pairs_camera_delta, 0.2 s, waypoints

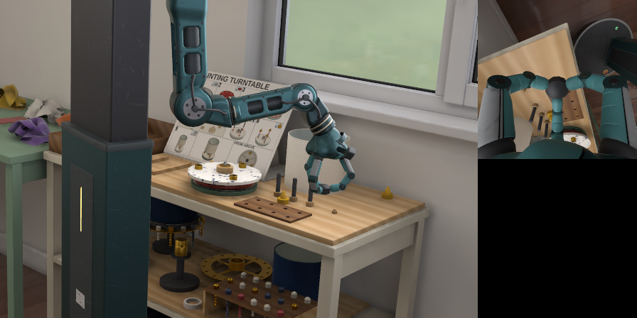R 205 80 1945, -6 97 25, -100 -6 -1, 30, tips 0 -24 135, 20 12 135, -20 11 136. Base. Camera 1449, 6 -97 -25

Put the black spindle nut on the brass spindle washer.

position x=+0 y=-4 z=-1 grip=-15 thumb thumb_x=+0 thumb_y=+9 thumb_z=-5 index index_x=-12 index_y=-9 index_z=-8 middle middle_x=+12 middle_y=-9 middle_z=-9 | base forward=+0 left=+0 turn_left=+0.0
